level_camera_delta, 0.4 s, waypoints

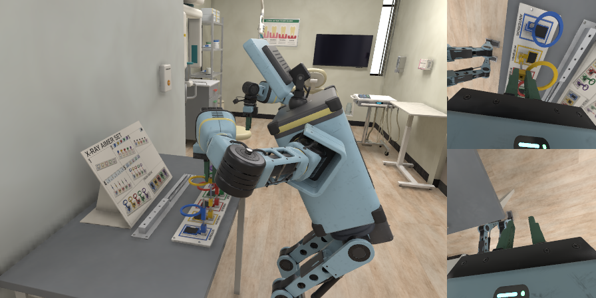R 147 433 1585, 0 100 0, 29 0 96, 30. L -31 434 926, 0 100 0, -98 0 21, 13. Base. Camera 605, 1 33 94, 100 -3 0

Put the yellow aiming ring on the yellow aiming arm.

L501512501500500500487 B500500500
